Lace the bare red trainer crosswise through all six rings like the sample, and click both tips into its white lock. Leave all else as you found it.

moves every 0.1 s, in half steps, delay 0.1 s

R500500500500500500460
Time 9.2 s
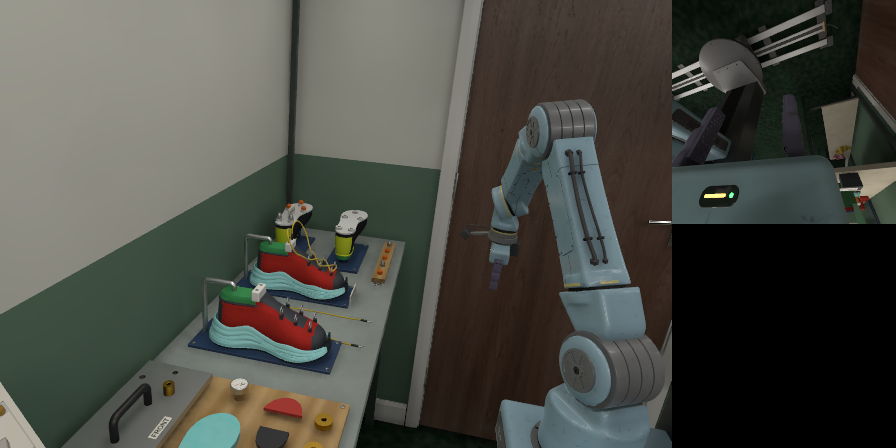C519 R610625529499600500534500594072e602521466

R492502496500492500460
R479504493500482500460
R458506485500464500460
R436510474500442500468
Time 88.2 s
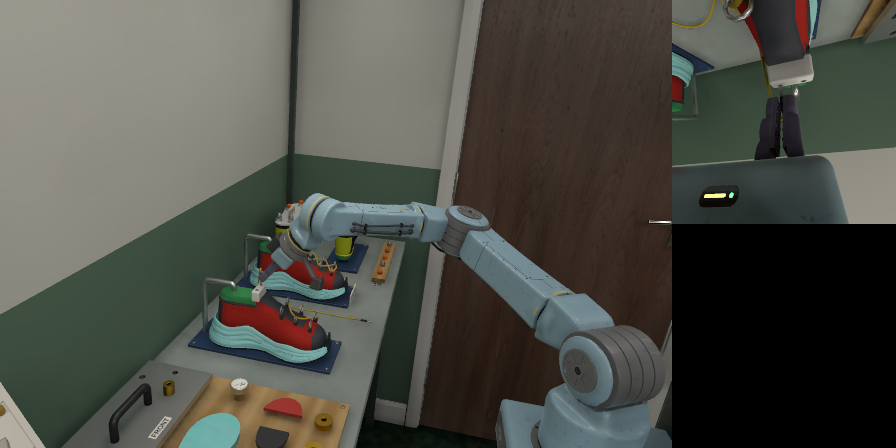C519 R467614485438577514478500403004e576585501

R500514500e500516503
R500516500
R498516501
R498516501
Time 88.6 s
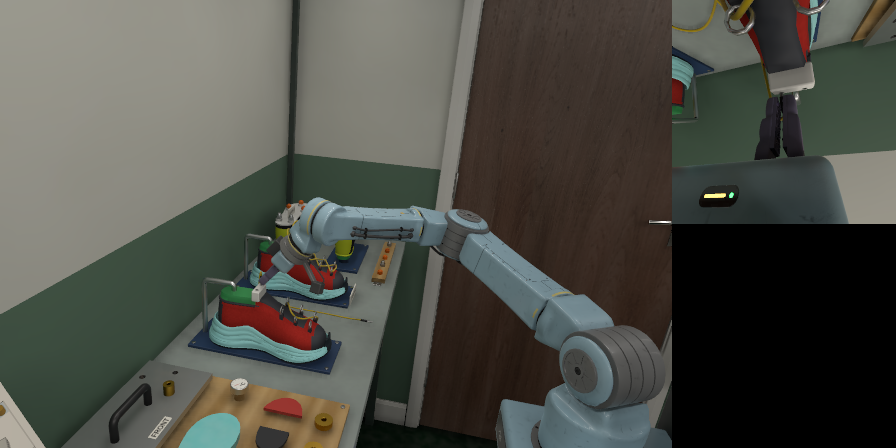C519 R467616485438577514477500403004e576587501

R498520501
R498518501
hold
hold
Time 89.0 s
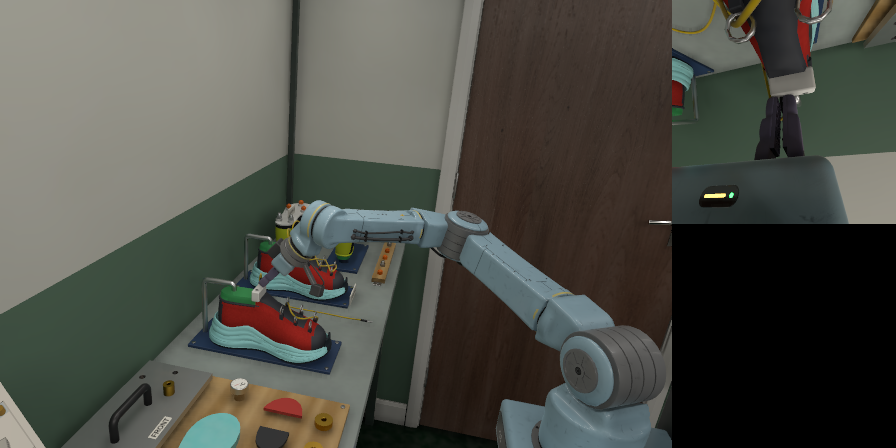C519 R467617485437576514477500403004e576588502

R500508500
R500500500
R500498500
hold
hold
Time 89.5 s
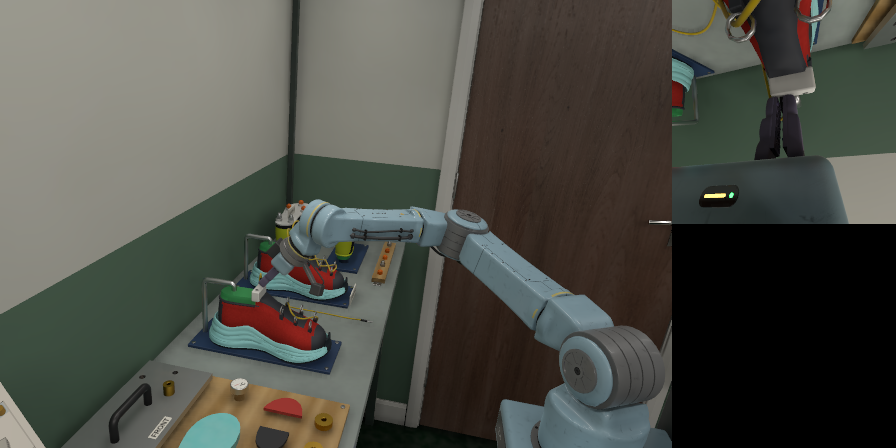C519 R467617485438577514477500403004e576587502

R500500500
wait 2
R500502500500498500510
R500502500500498500508
hold
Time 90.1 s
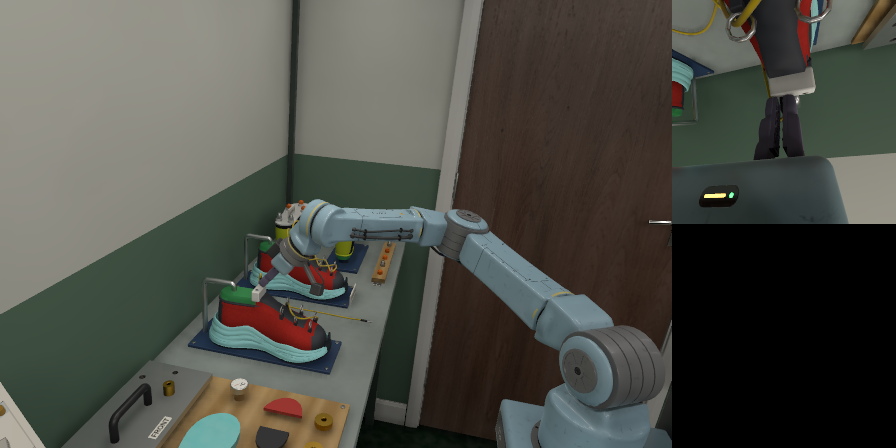C519 R467617485438578513478500402009e576587502

hold
R504494499
R513486497
R528470496e521480504
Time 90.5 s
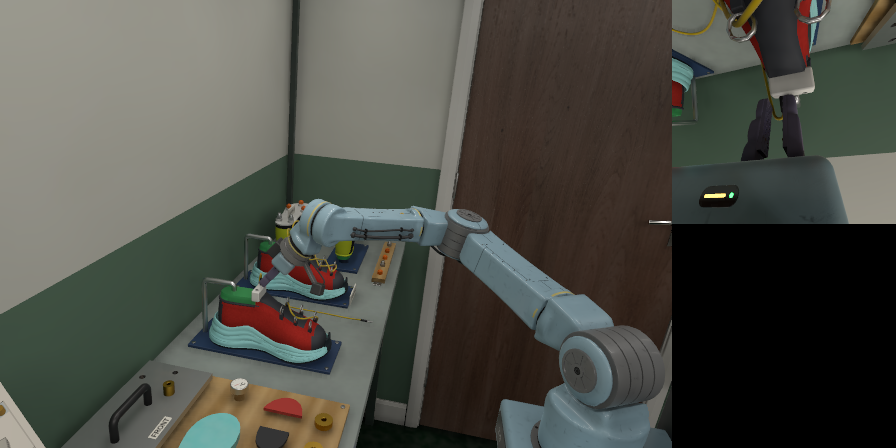C519 R468616485438578513478500402014e577587502

R543452496e535466505
R561458506499502496500e550464509
R577488523497502487500e561474513
R581524538494500479500e562490514
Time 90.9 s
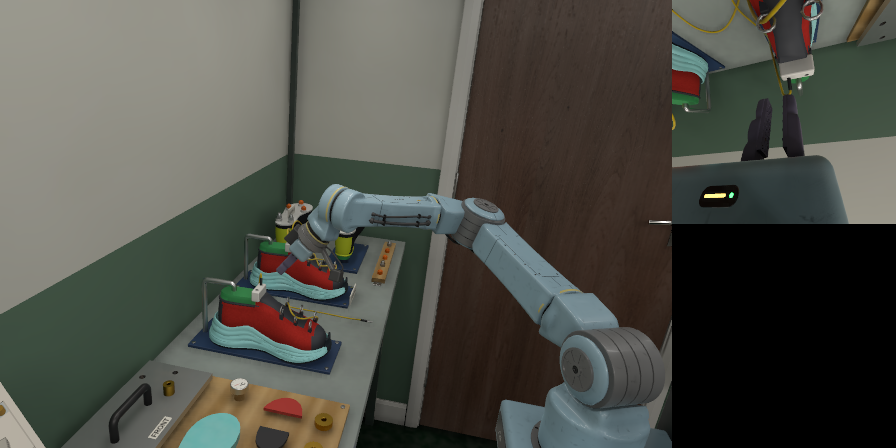C519 R479608486440579514477500403014e584580503

R579548545493500475500e555504515
R574562548493500472500e546510512
R574568551492502471500e541512511
R575566550492502471500e539516510
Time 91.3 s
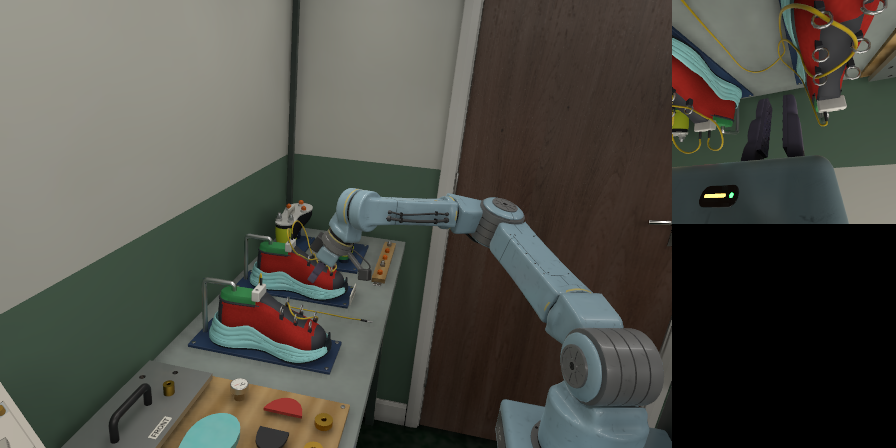C519 R496619495456589510477499403014e597580506

R574564548493502472500e535516508
R573566547495500471500e531514506
R573566547495500471500e528516506
R569562545493502472500
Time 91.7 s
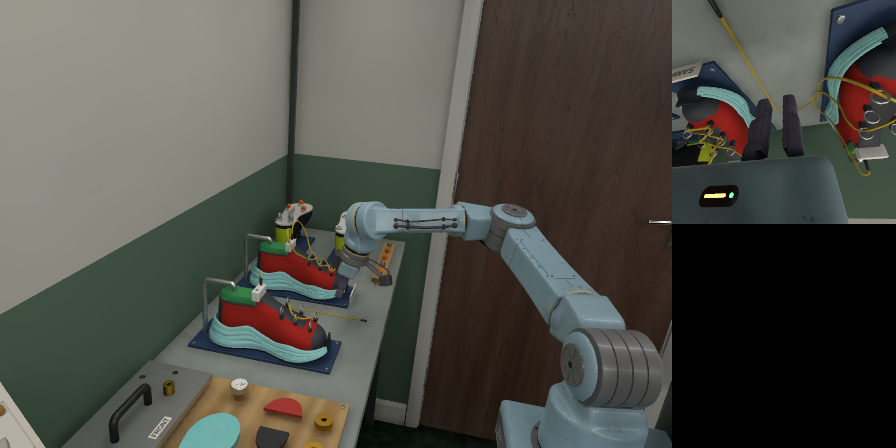C519 R512633506476597506476500403014e605584508

R565560543493502472500
R549552533493502475500
R526538517495500481500
R509522505499500486500
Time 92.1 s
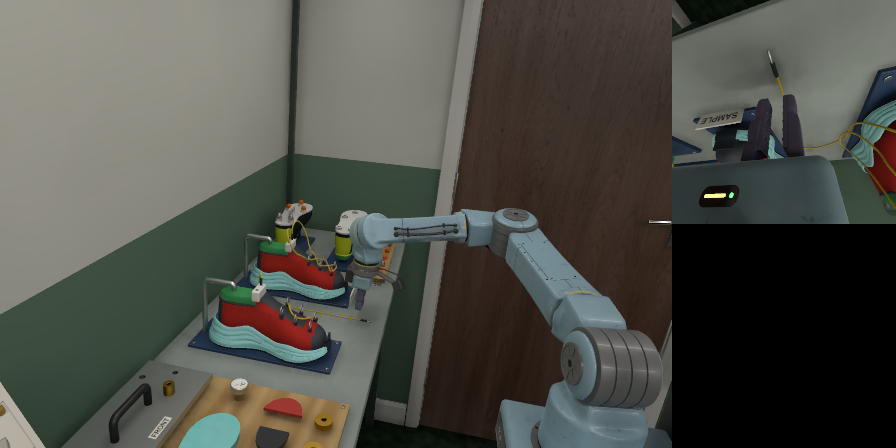C519 R524645514495600500475499403014e608587509

R501508502499500493500
hold
hold
hold
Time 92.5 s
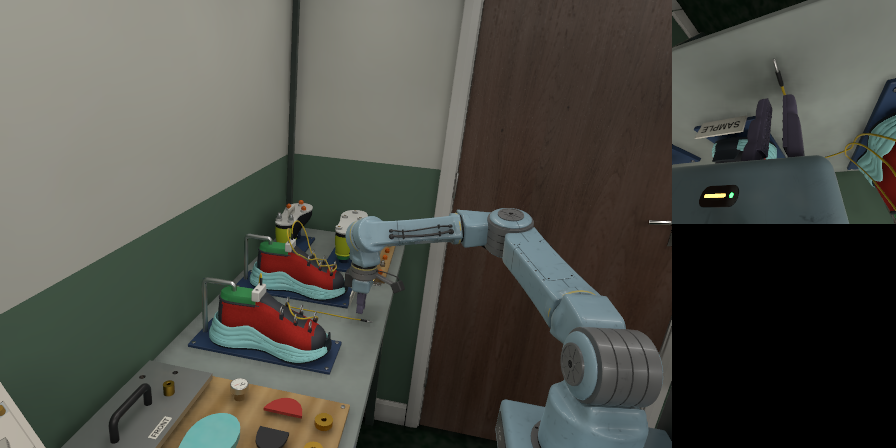C519 R524647515500600500475500403014e606587509

R499508498
R499518498e500518503
R499528498500498500500e501528504
R500530497
R500526500
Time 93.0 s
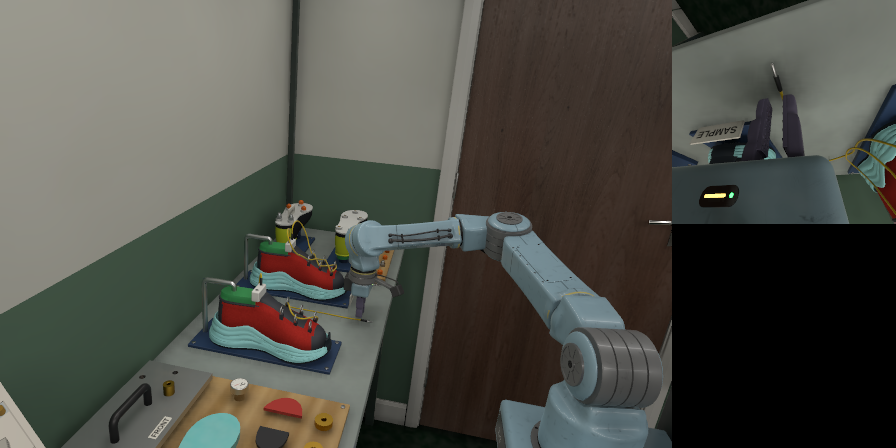C519 R524651514500600500476500403014e605590509

R500516500500500500486
R500508500
hold
hold
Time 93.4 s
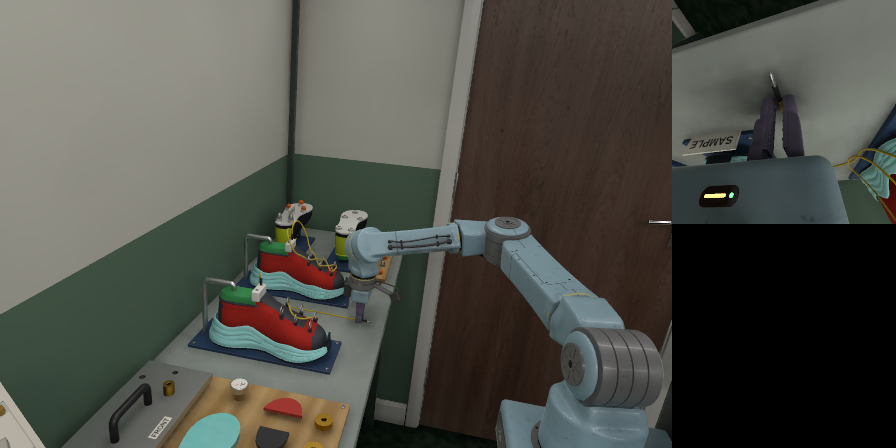C519 R524654514500600500476500403005e605592509

hold
hold
R500504500500502500500
R500494500500514500500
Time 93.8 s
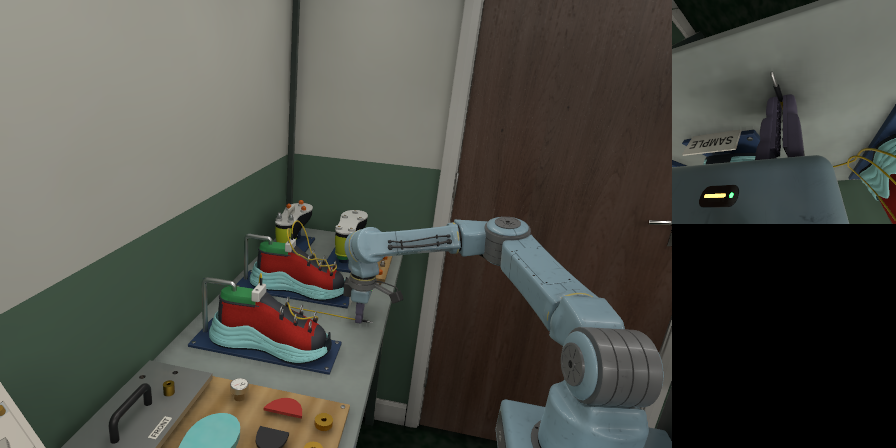C519 R524654514500600500476500403004e605592509

R499480498498530501500
R496464495497550502500e499458493
R493458491498566504500e497446490
R489462483498574504500e494442487
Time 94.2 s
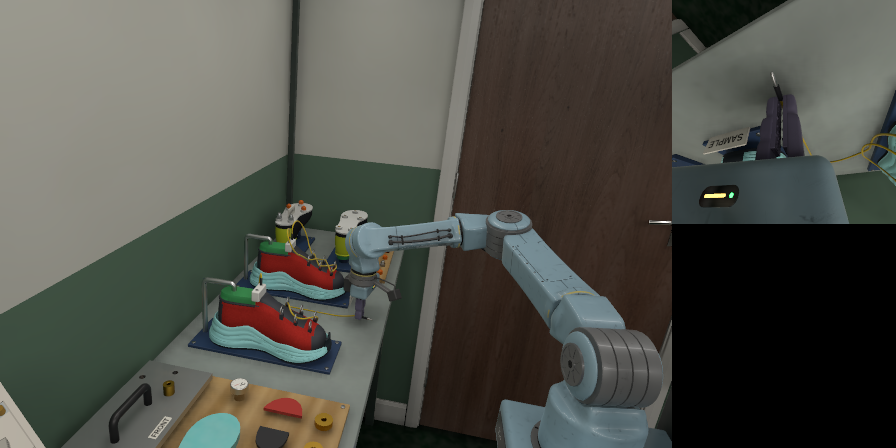C519 R524650514499600499455498411004e605587509

R484468477499574506500e490442485
R483476472499574506500e486444483
R481480469499574506500e485446481
R480482468501574507500e481448479
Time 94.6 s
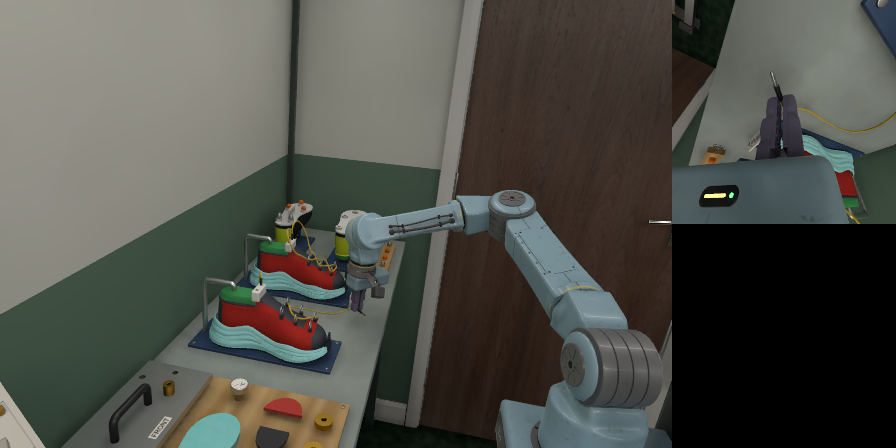C519 R521643509495600500415496448004e603574505

R480482468501574507500
R481480469501574507500
R482482468499574506500
R482482468499574506500e470446465
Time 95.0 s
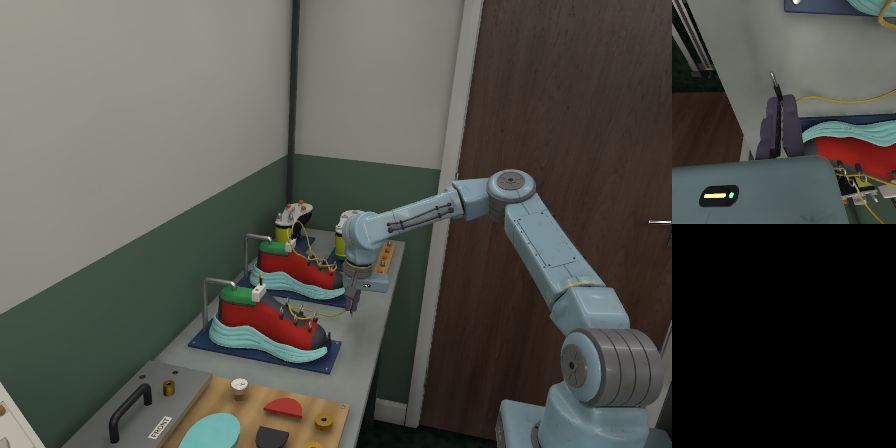C519 R517639502491599505400491502004e599561500

R482480468501574507500e470448462
R482482468501574507500e466446458
R482482468501574507500e463446453
R484482467501574507500e460448450
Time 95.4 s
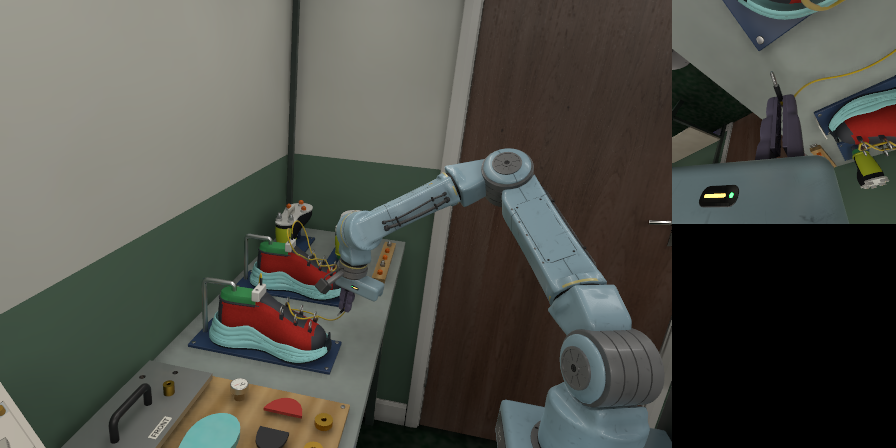C519 R513635495491599510417486554004e591549491

R484484464501574504500e458452447
R485488461501574504500e454456442
R485490458504574505500e453460440
R488492453505574503500e452466439
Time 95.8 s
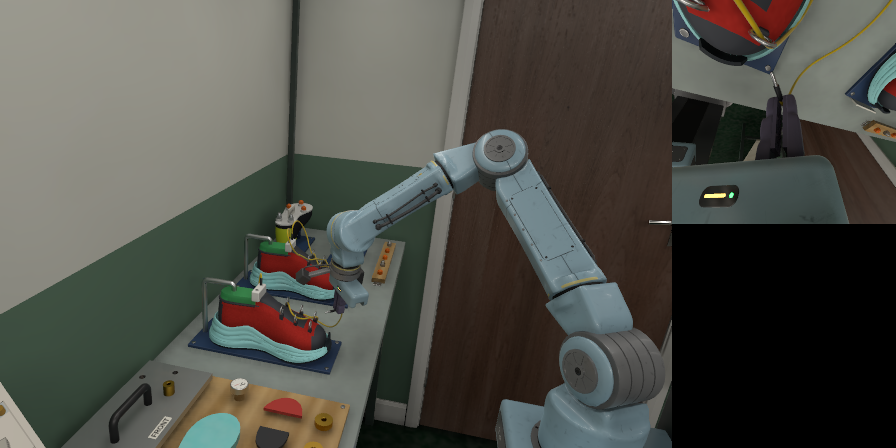C519 R509632487494599515459483590004e582539479

R489496447504572502500
R487502444503562500500
R486506447503548500500
R488508459503528500500
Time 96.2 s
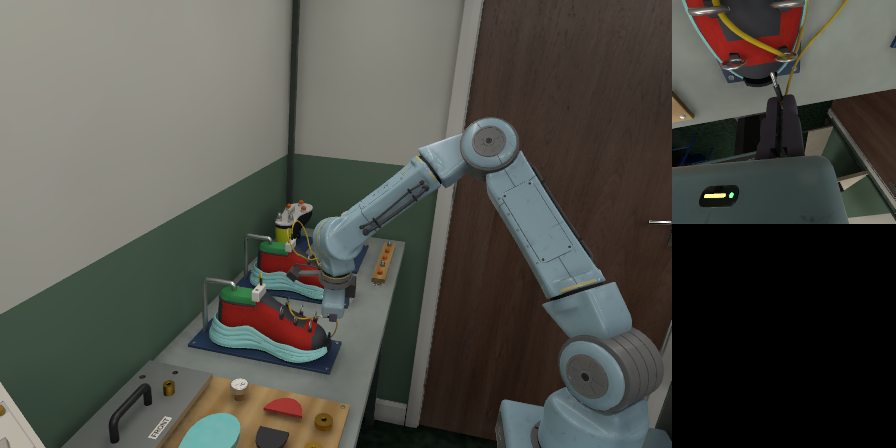C519 R507631476502598520510480598004e571533466

R492508471
R497506487
hold
hold
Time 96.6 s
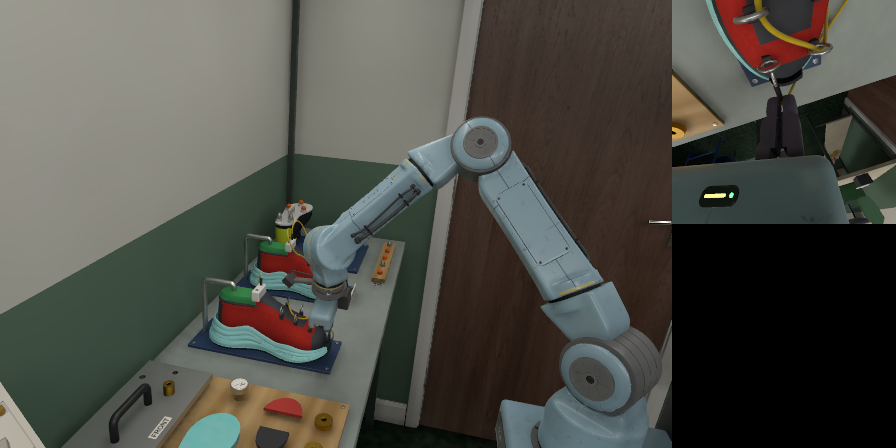C519 R505633469505598521522479595004e567532462

hold
R496500501498500497500
R493502501498500494500
R488502502499502496500
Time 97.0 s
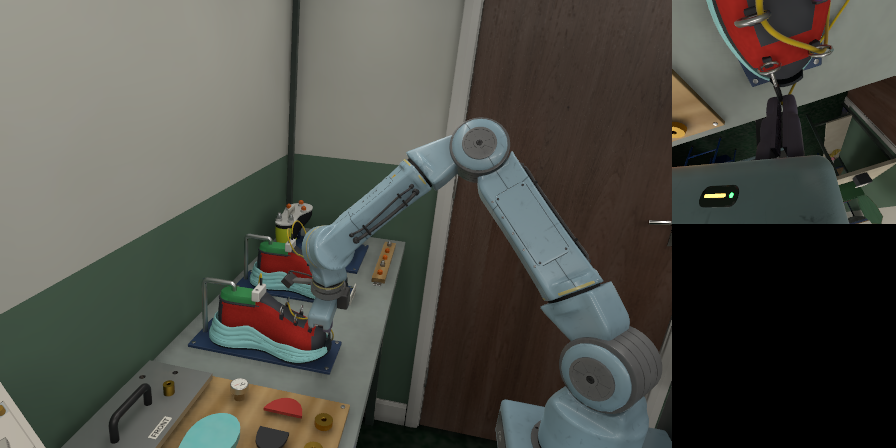C519 R504633470506598520521479595004e566533462

R486500501500504497500
R484500502500508500500
R484500502500510500500
R484500502500512500500
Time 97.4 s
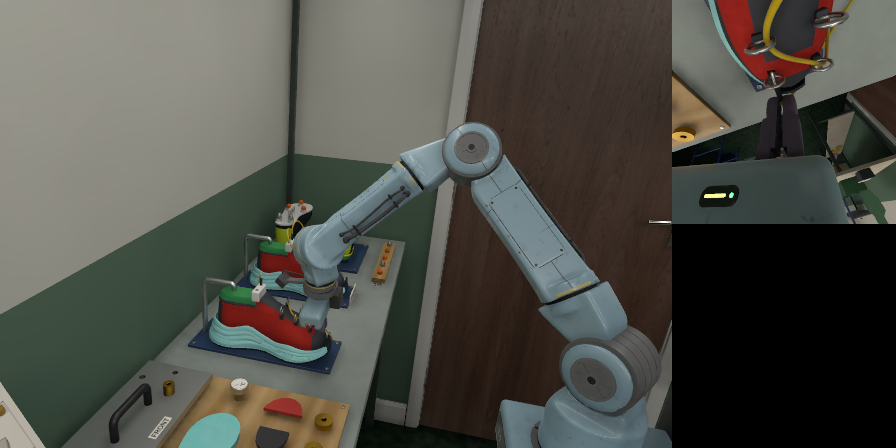C519 R501633470509598519525479594004e563535462

R481500502500512500500
R487502503500510500500
R493504501500508500500
R497504500
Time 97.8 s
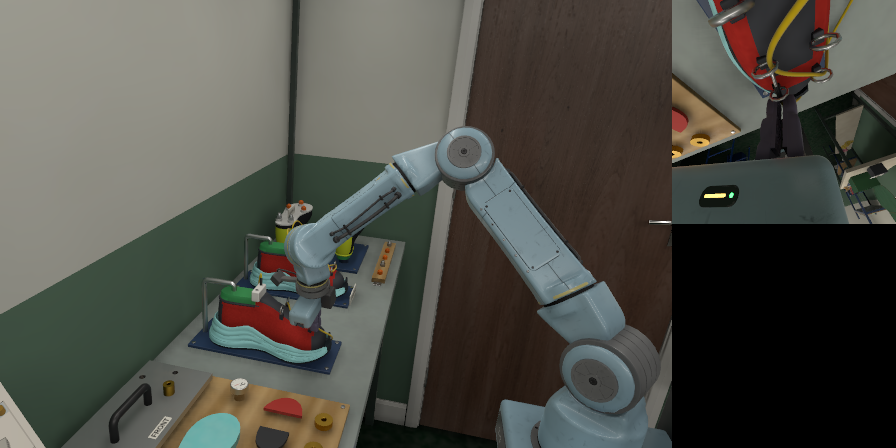C519 R498634470510598518533479592004e560537462

R498504501500502500510
R500502503500500500508
hold
R500500500
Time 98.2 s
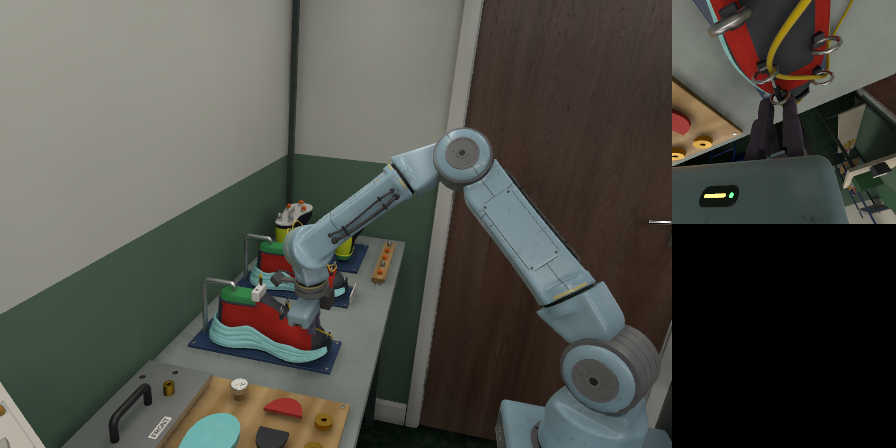C519 R498634471511598518534479592014e559537462

R500498500
R500490500
R502480499500500503500
R502474496502500506500
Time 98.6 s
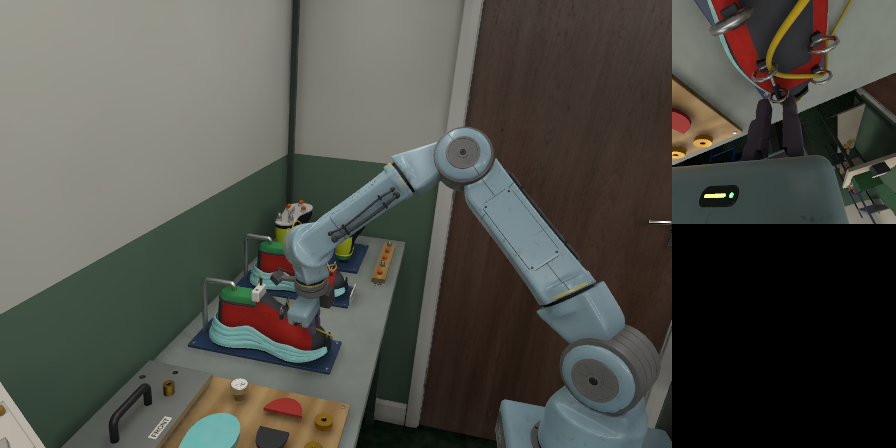C519 R498633471510598518534479592014e560537461

R499474496503500510500
R495482497503500510500
R493488501505500509500
hold
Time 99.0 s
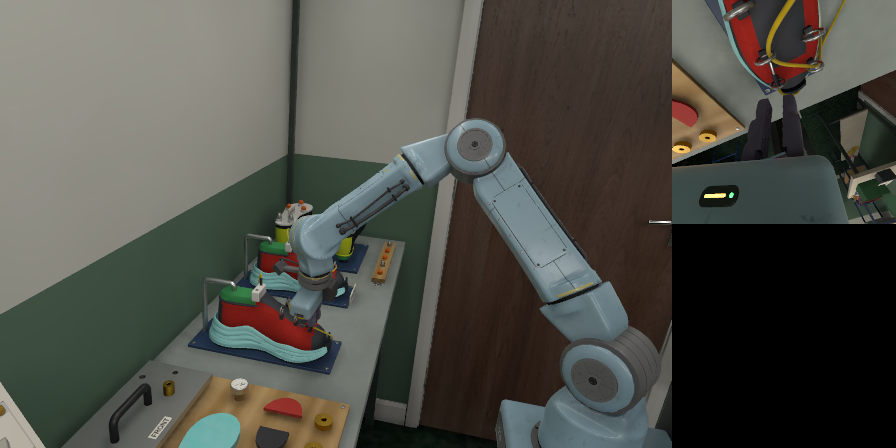C519 R497628470504598520535480591014e563533459

hold
hold
R491498502501498504500
R481498505502496509500
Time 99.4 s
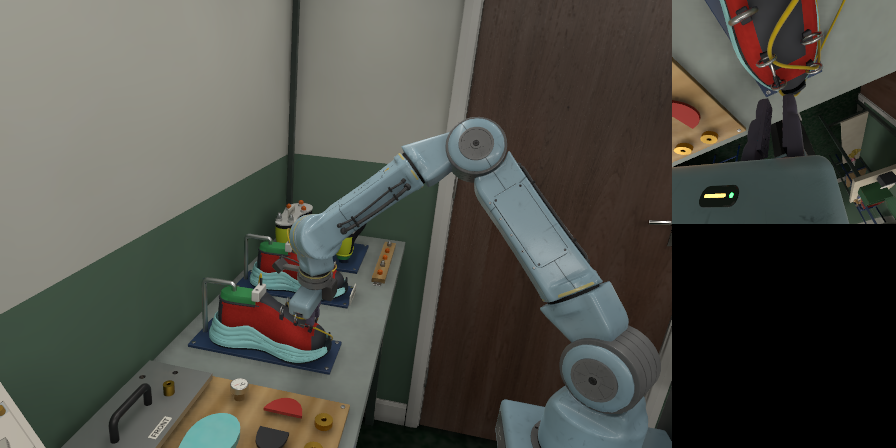C519 R497628470502598522536479591014e564532459

R477500506503494510500e501506507
R478506505503494510500e499506508
R487516506503498508500e495508507
R495524507
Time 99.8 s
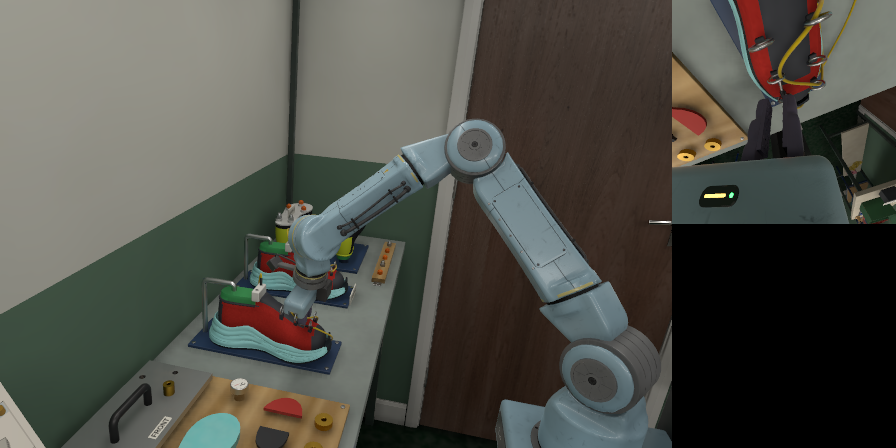C519 R492628471494597523534480592014e563533460

R499524506
R501520504
R500516503
R498512501
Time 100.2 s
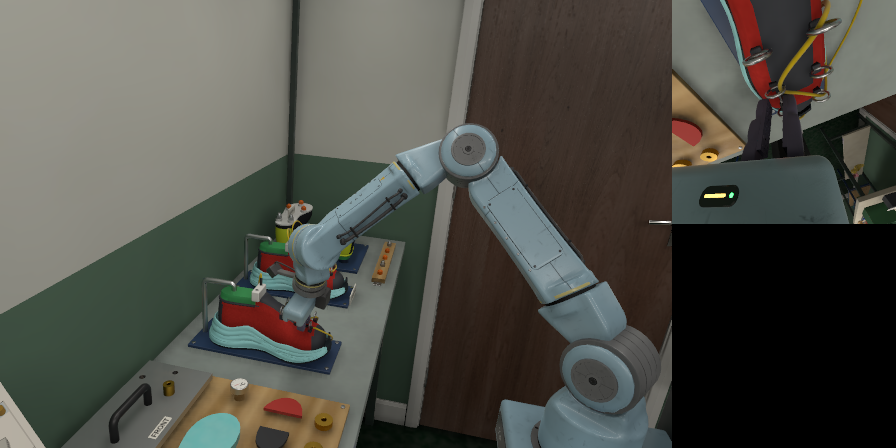C519 R492633472494597524534479592014e562535461

R498506501
R500504503500500500486
hold
hold
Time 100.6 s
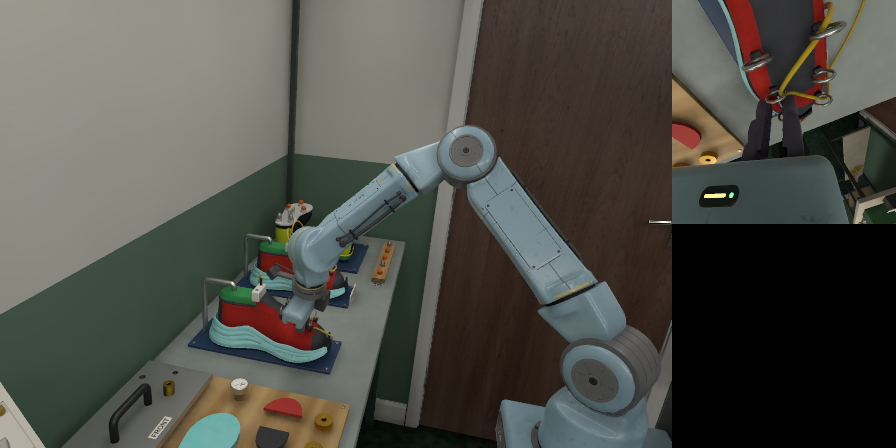C519 R492634472493597524534479592012e561536461

hold
hold
hold
R500504503500500503500
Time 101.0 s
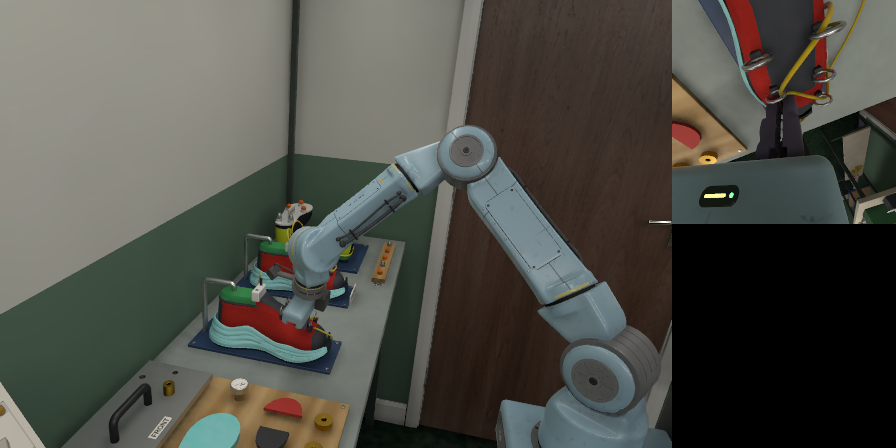C519 R492634472493597524534479592004e561536461

R498498501505498516500
R497492502510498533500
R496490501508494539500
R496490498505490539500
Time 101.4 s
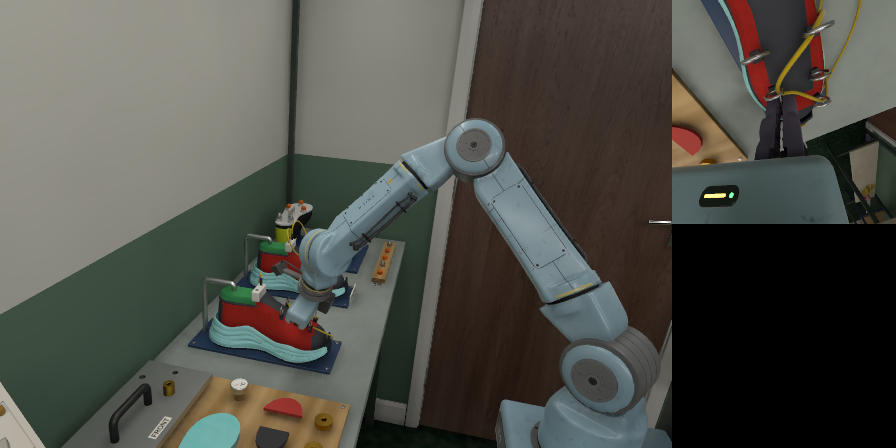C519 R491633473478593529536481591004e563532459

R497492500502490532500
R499494498500492523500
R498498501501494517500
R497498500502494516500e514500514
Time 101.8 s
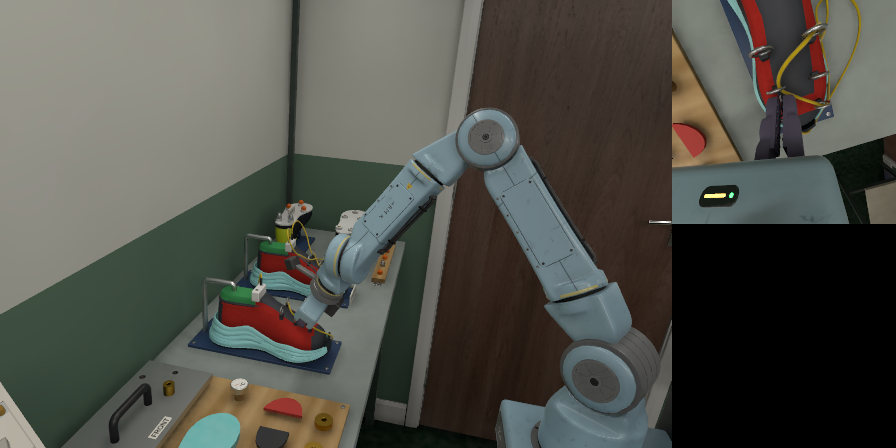C519 R491632473457586528534487593004e567527454

R499498498502492519500
R497496502503490526500
R493494501502490529500
R493492501504494530500
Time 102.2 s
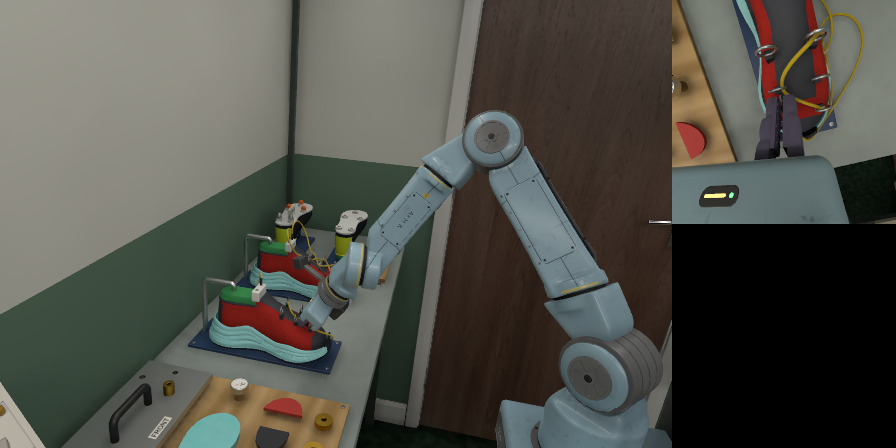C519 R490631472442577526530491595004e572529462

R496488501506498531500
R496488501505498526500
R494488502503498520500
R493488501504500515500
